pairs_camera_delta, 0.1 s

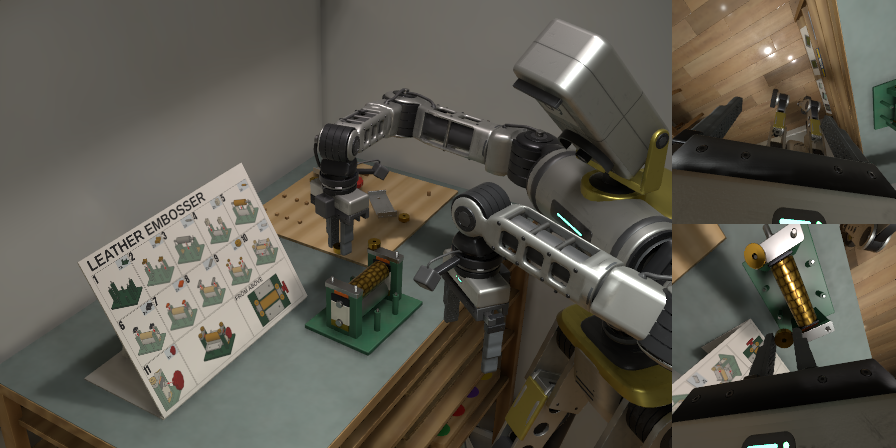R 7 38 1643, 1 86 52, 65 39 -66, 24. L 189 161 1252, 0 86 51, -32 -48 81, 110. Base. Camera 1045, -1 -86 -51

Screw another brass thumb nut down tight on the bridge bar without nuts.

R: position x=-12 y=+20 z=-28 rotation rx=-0.1 ry=-9.3 rz=-5.0 grip=-24 | L: position x=+0 y=+0 z=+0 rotation rx=+0.1 ry=+0.0 rz=+0.0 | base forward=+0 left=+0 turn_left=+0.0
